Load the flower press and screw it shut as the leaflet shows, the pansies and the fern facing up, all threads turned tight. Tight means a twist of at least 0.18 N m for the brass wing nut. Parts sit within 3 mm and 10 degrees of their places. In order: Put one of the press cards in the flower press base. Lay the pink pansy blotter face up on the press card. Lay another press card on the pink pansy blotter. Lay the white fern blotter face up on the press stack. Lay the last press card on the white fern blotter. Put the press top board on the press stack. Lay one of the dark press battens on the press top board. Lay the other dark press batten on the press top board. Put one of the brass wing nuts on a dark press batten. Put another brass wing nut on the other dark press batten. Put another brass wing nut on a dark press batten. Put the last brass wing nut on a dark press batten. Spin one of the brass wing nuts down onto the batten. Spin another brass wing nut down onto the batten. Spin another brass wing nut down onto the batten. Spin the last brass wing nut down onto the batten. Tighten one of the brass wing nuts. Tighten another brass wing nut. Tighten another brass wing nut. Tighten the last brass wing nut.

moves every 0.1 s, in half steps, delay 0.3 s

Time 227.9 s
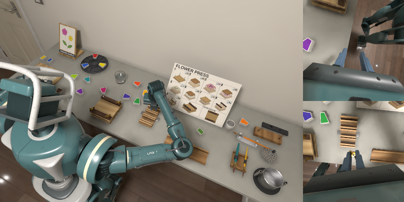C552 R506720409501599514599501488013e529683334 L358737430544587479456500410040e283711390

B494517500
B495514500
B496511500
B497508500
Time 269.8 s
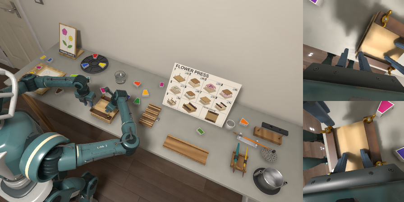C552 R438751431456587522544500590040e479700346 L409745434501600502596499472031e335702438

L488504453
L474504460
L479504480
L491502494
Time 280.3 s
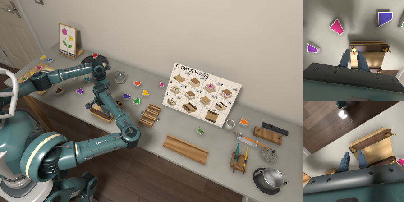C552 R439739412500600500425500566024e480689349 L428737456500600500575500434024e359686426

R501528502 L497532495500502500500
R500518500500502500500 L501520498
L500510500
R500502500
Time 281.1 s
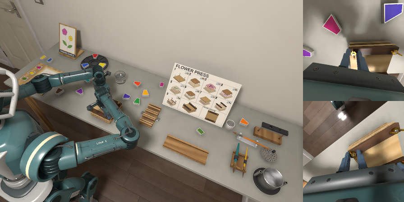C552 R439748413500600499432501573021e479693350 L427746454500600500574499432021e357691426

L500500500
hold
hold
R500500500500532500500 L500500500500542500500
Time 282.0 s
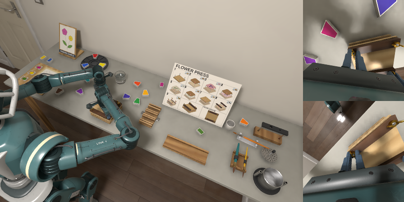C552 R439748413500600499457501590013e479694350 L427746454501600500543500410013e357690427

R500500500500582500500 L499500502500604500500
R500500500500584500500 L499500502500604500500
R501500498500584500500 L499500502500604500500
R501500498500582500500 L499500502500602500500
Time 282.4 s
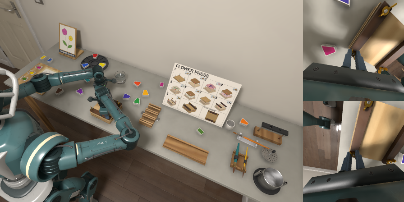C552 R439748413500600499515501599013e479695350 L427746454501600500469500405013e357690427

R501500498500570500500 L499500502500590500500e501492502
R501500498500554500500 L499500504500568500500
R501500498500532500500 L499500504500540500500
R502500499499514498500 L498500501
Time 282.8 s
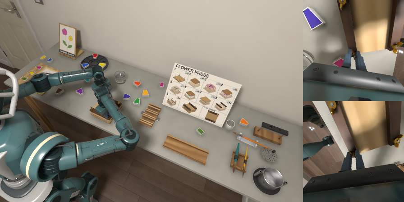C552 R439748413499600499567501574013e478697349 L428746454501600500413501451013e357689427

L498500501
hold
L500500500500500500500
hold
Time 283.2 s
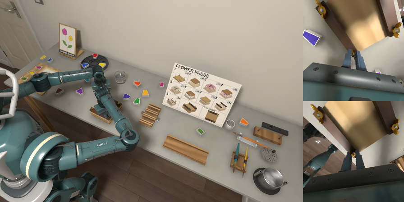C552 R439748413499600499580501560013e478697349 L428746454502600499404501472013e357689427

hold
hold
R504500501500502500517 L500500500500500500517
hold
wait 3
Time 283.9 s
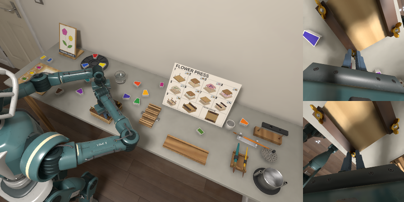C552 R439748413499600499581501559021e478697349 L428746454502600499404501472018e357689427

hold
R501476496 L496478501500502500500
R506452491500498500540 L489454503502502501540
R521432477 L467432506
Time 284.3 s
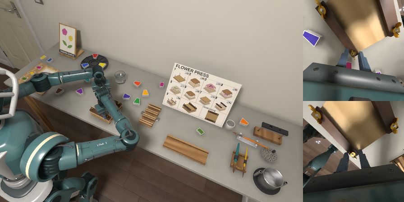C552 R439748413499600499581501559030e478697349 L428746454502600499404501473030e357689427

R538422458 L447422506499500502500
R550418445 L428418507
R553420440 L421420508
R545436450 L432436507e433474534
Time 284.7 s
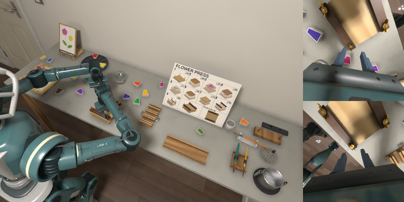C552 R444735408499600499580501560052e481692345 L421734455501600500404501473052e349685434

R533454463 L451454505e449476521
R518478480 L475478501
R508494494 L489492501
hold
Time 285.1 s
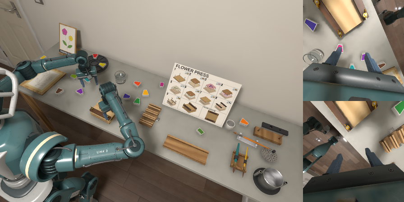C552 R453721398499600500580501560070e485686333 L408720456501600501404501474070e335679442

L500500500
hold
hold
hold
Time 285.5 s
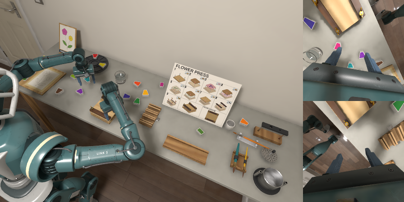C552 R454720397499600499580501560070e485686332 L406719456501600500404501474070e334679442

hold
hold
hold
hold
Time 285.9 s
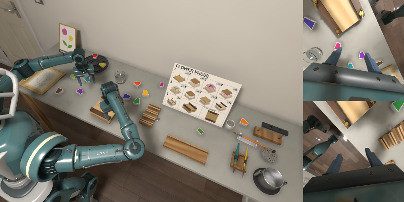C552 R454721397499600499580501560070e485686332 L406719456501600500404501474070e334679442

hold
hold
hold
hold
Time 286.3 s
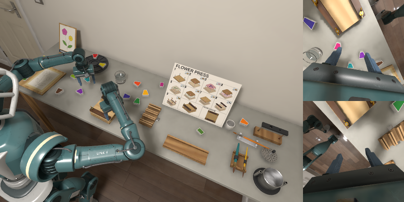C552 R454721397499600499580501560070e485686332 L406719456501600500404501474070e334679442

done
